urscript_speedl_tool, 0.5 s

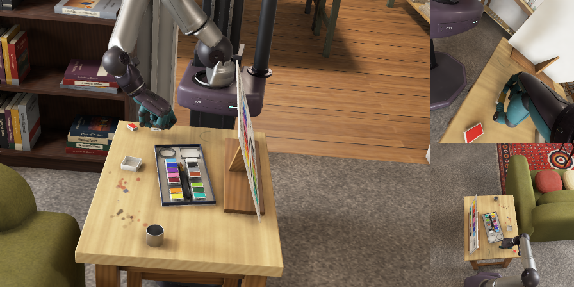R -102 798 1362, 0 100 0, 100 0 -9, 14, tips 18 26 107, 17 66 108, 7 43 69, -9 40 61, -21 39 54. Base. Camera 818, 4 52 85, 100 -9 0

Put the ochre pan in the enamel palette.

speedl(in_tool([-0.202, 0.127, -0.009, -0.01, -0.01, -0.22]), a=5)
rq_move(255)
set_thumb([0.000, 0.000, 0.000])
set_index([0.000, 0.000, 0.000])
set_middle([0.000, 0.000, -0.007])
set_ring([0.001, 0.002, -0.004])
set_little([-0.003, 0.004, -0.006])
set_base([0.000, 0.000, 0.000])
